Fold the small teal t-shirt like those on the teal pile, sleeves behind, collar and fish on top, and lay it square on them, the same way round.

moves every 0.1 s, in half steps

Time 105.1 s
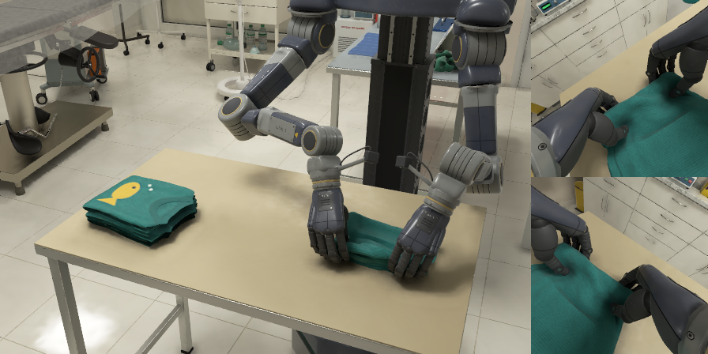C528 R538677502528596504476511403020t516530624i521564625m504565625r488560621l472562609e482634587 L565676490484596523556489582019t515469624i521435625m504435625r488440621l473438609e627660556

R503504505502500498500t499498500i500501500m500501500r500502501l500502500 L501506504504500499500t500502500r500498500l500498500
R503504505504500499500r500505500l500504500 L503506505507500497500r500496500l500496500
R501504504507500497500r500506500l500505500 Lt500503500r500495500l500494500
R501502504t499500500i500501500r500503501l500502500 L503506505507498497500t500501500i500499500r500498501l500498500
R501502504505500497500t500506499i500497500r499499501l500497500 Lt500494499i500502500m500501500r500501501l500503500
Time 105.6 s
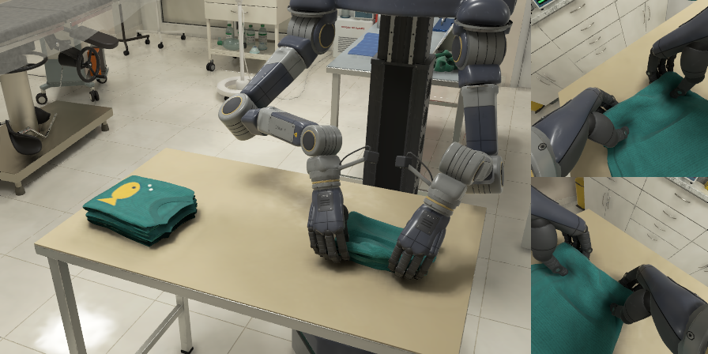C528 R538676502529595508477515404021t515530624i521565625m504566624r488563621l472566609e482634587 L566676490486595527555485582021t515471624i521435625m504435625r488437621l472433609e626660555

R501504504505500497500t501514496i499493498m500497499 L503506505507500497500t501486497i499506499m500503500
R503504505504500499500t502522492i499488496m500495498 L503506507507500497500t502478493i499511497m500505498
R503504505504500499500t502524490i499488495m500493498 L503504507507500497500t503476491i499512496m500506498r499501501
R501502506505500497500t502518492i500490497 L503504505507500497500i500511496m500506498r499501501l500502500
R501502506507500497500r500500501 L503506505
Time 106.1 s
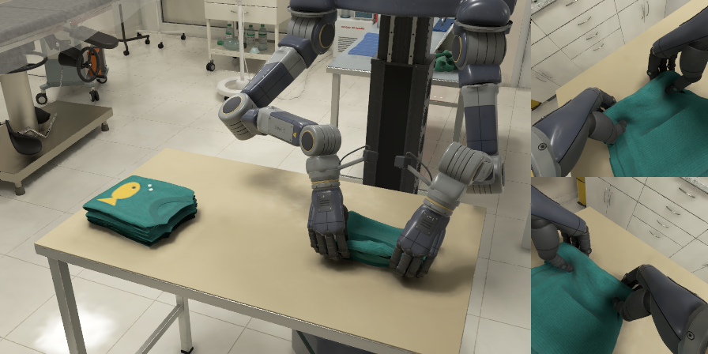C528 R538676503531594511477519405005t516541621i521561624m504561623r487560621l472563609e482633586 L566676491488594530555481581005t516458622i521439624m504439624r488442621l472438609e626659553

R499504504507500497500t502517493i500489497m500496499l501499500 L503506505506500499500t502482492i500512496m500506498r500501501l500502500
R501504504505500497500i499488496r500499500l501498500 L503506505507500497500l500502500
R501502506505500497500t502518493i499487496m500495499r500499500 L503504505507500497500t502481491i499513496m500506498r500500501
R501502506505500497500t502518492l500498500 L503504505507500497500
R501504504505500497500r500499501l500498500 L503504505m500506498r500500501l500501500
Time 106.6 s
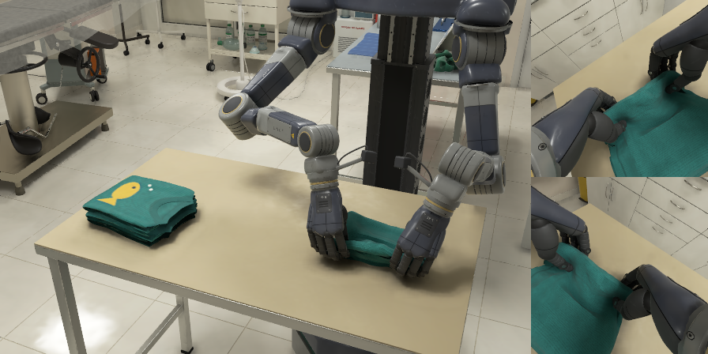C528 R538676503533593515478524405004t516542622i521561625m504560624r487558621l473561609e482633585 L566676491490593534555477580004t516458622i521439625m504440624r488444621l472441609e626658551

R501504504504500499500t502519491i500486495m500494498r500498501l500498500 L503504505504498499500t502480491m500506498
L503504505504498499500i499514495l500501500
Lm500506498
R501502504i499485495l500499500 Lm501507498
Rt502520491 Lr500500501
Ll500501500
Rr500499500
Rl500499500 Lt502479490
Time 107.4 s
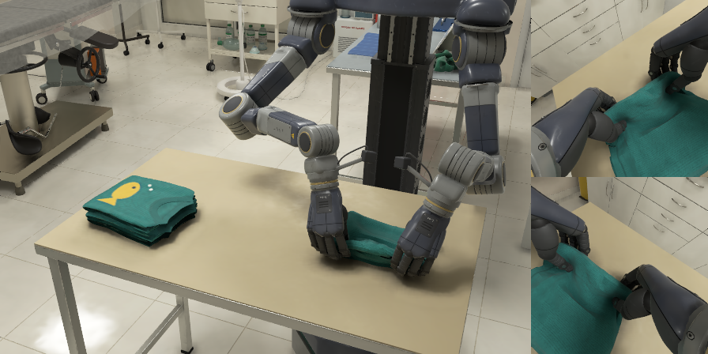C528 R539676504533593517478525406004t516541622i521560625m504560624r487556622l472558610e483633585 L566676492490593536554475580004t516459622i520439625m505441625r488446621l472443609e626658551

hold
hold
hold
Li500515495
hold
hold
Rt502521491
Lm500507497
Rm501494498
Rt502521490i499484494
Rm501493498r500499500l500499500
hold
hold
hold
hold
hold
Rt502522490
hold
hold
Rr500499500
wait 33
R499496504 L503496505
R499486504 L503488505
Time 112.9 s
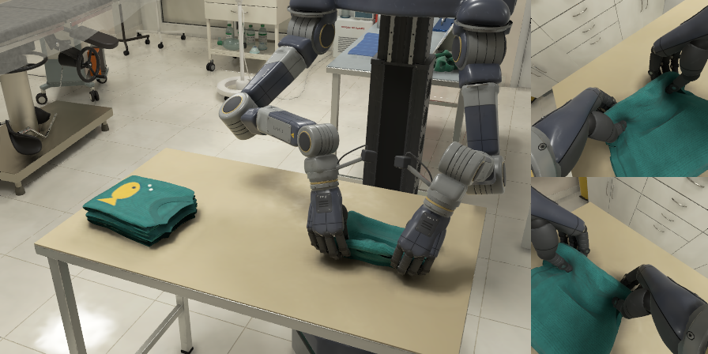C528 R539676504533593517478525406004t516542623i521561625m504560625r487555622l472556610e483633585 L567676492490593536554475580004t516459622i520440625m504441625r488445622l472443609e626658551

R499478504t501519491i499485495 L502480502
R501472504t500511496i499489497m500496499 L502472502t501485494i500511496m500505498
R501468504498502502500t500508497i499491498m500497499 L503468505498500502500t500493498i500507498m500503499
R501466504l500499500 L503464505
R501464506498500502500r500498500 L505464505498500502500l500501500
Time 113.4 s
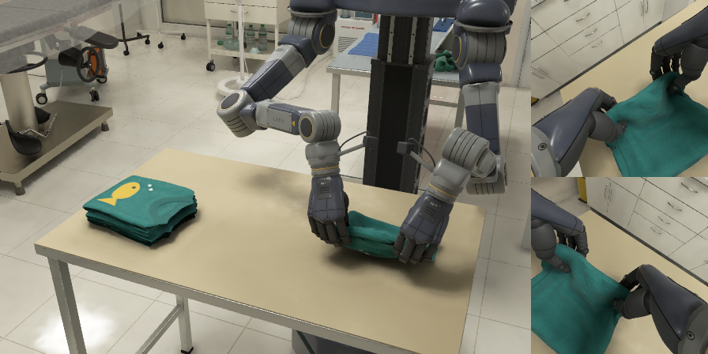C528 R539668504533593516477524406005t516540623i521560626m504559625r487555622l472556610e482630584 L567668493489593535554476581005t516460623i521440625m504441625r488444622l472443609e626657549

R502462509496498501500 L503462507496502501500
R504464511496500501500 L504464511496500501500
R505464513493500503500e490486498 L505464513493500503500
R507466516493500503500e490486500 L509466514493500503500
R508468518493500503500 L509468516495500503500
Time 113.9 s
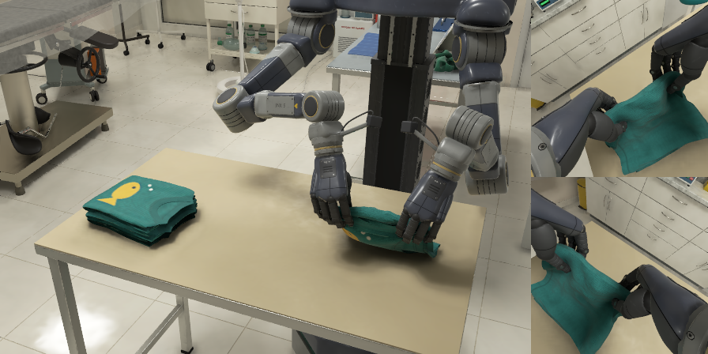C528 R540658507531595510477518404005t516540623i521559626m504559625r487554622l472556609e479627584 L568658495487595530555482582005t516460623i521440625m504441625r488444622l472444609e626656547

R508472518495500503500 L508470518495500503500
R506476518495500503500 L508474518495500503500
R505480515 L507480514496500501500
R503484513498500502500 L504486511496500501500
R503490507498500502500 L503492507
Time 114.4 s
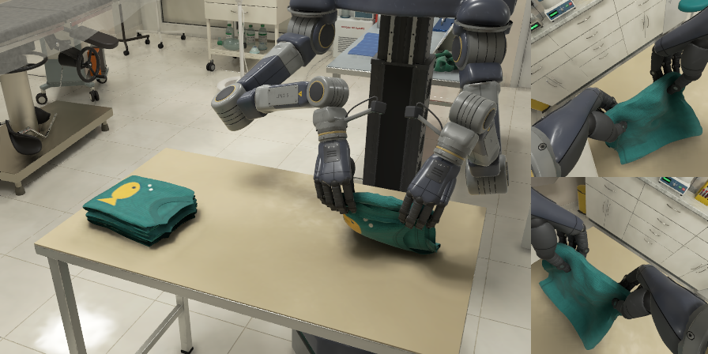C528 R541653511529595507476514404005t516540623i521559626m504559625r487554622l472556609e478626584 L570653499485596526555486582005t516460623i521440625m504441625r488444622l472444609e626656548

hold
L502498502
hold
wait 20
R501490506498500502500 L501490504498500502500
R502482509496500501500 L503480507496500501500
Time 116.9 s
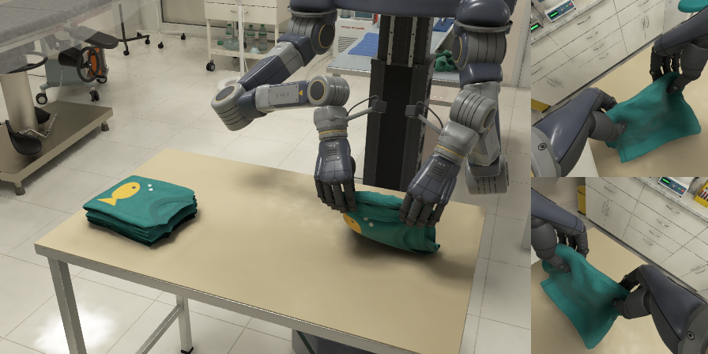C528 R542652511528596506476513404005t516540623i521559626m504559625r487554622l472556609e478626584 L570652499485596525555487582005t516460623i521440625m504441625r488444622l472444609e626656548

R502474509493500503500 L505474507493500503500
R504470509493500503500 L505472507493500505500
R504468509493500503500e493484494 L503468507493500505500
R502466509491500504500 L501464504491500504500
R499464506491500504500 L499462504491500502500
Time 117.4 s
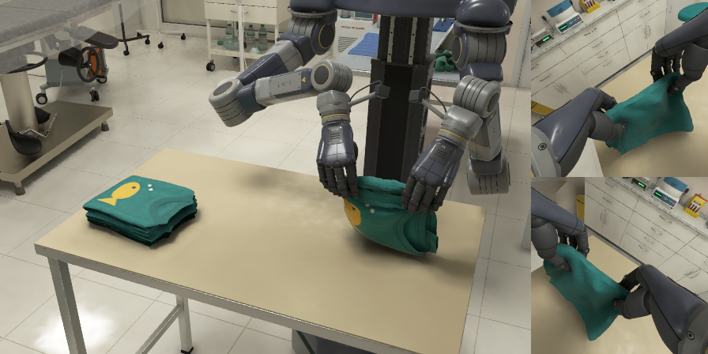C528 R542644512526597499476505403005t516540623i521560626m504559625r487554622l472556609e477623583 L570644500482597518556495583005t516460623i521440625m504441625r488444622l472444609e626655546

R495464503493500505500 L495464503493500503500
R488464497493500503500 L488462499493500503500
R479462495493500503500 L479462495493500503500
R467462492495500503500 L469464491493500503500
R463466490495500503500 L464466488495500503500
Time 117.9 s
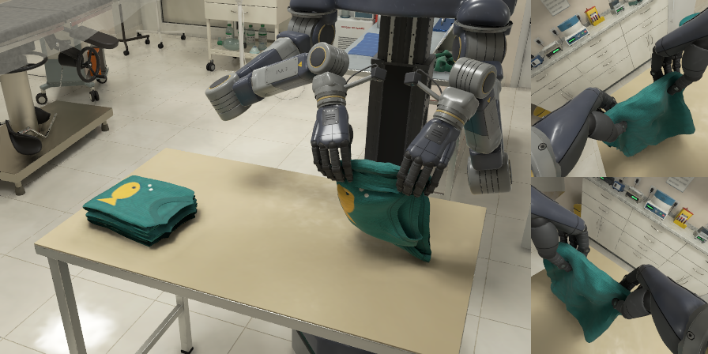C528 R538634511523597493476499403005t516540623i521560626m504559625r487554622l472556609e475619583 L566635498480597512555501583005t516460623i521440625m504441625r488444622l472444609e623650539

R461470489493500503500e480482514 L461468489495500503500
R461472489493500503500 L463474490493500503500t501490497
R462476487495500503500 L466478488493500503500t500491497
R466480488496500501500 L466480488495500503500
R466484488496500501500 L466482486t501489496i500509498r500501500
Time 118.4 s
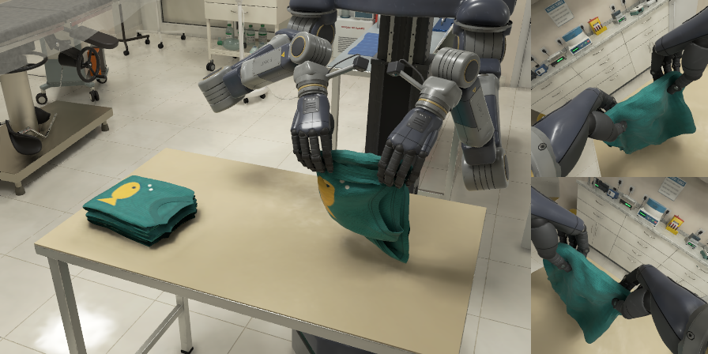C528 R527627507521597488476493403005t516540623i521560626m504559625r487554622l472556609e470615586 L555628495477597508556506583005t516460623i521439625m504440625r488444622l472444609e618645533

R464484488 L466484488498500502500t500492497i500507498
R466486486498500502500 L468486489496500501500e489482485
R470490489498500502500 L470488489t500491497i499508498
R472492489498500502500 L472490488498500502500t501488495i499509497m500505498
R474492490498500502500 L474494490497500503500t500491497i499508498m500504499
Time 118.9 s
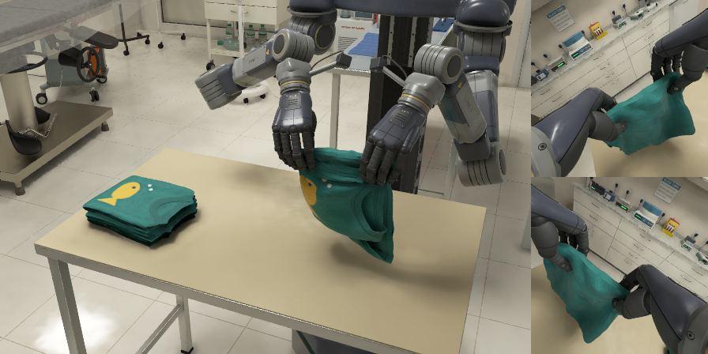C528 R518624503520597486477491403005t516540623i521560626m504559625r487554622l472556609e468614589 L546624491477597506556509583005t516460623i521440626m504441625r488445622l472444609e614640530

R477494493 L479496491
R483496494498500502500 L485496495498500502500
L492498498r500501499l500501500
R498498502 Lt500490496i500508497m500504498
hold
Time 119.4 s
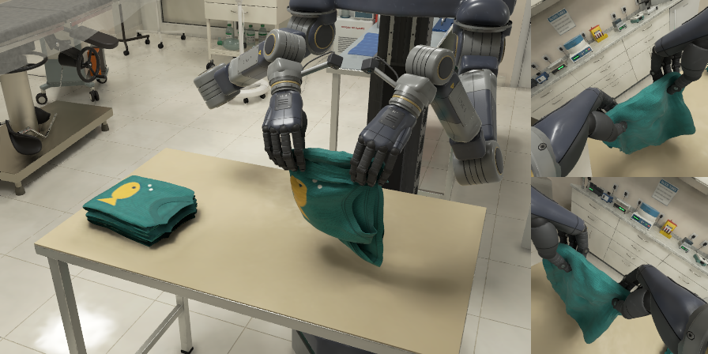C528 R514624501519597485477490403005t516540623i521560626m504559625r487554622l472556609e468614590 L542624489476597504556510582005t516460623i521440626m504441626r488446621l472444609e612639529

hold
Lt500490497
hold
R504500501 L504498501
hold
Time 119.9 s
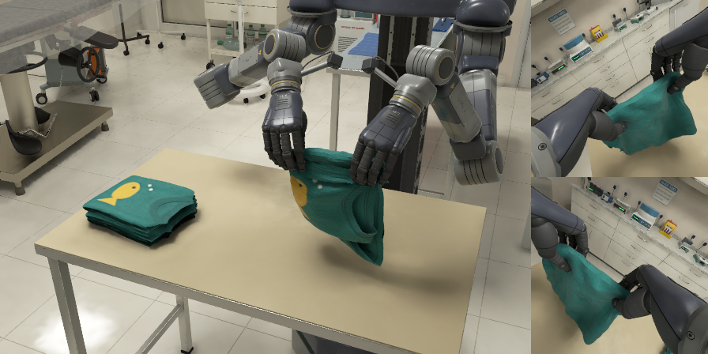C528 R514624501519597485477490403005t516540623i521560626m504559625r487554622l472556609e468614590 L542624489476597504556510582005t516460624i521440626m504441625r488446621l472444609e612639529

L504498501
Lr500501500
hold
hold
hold
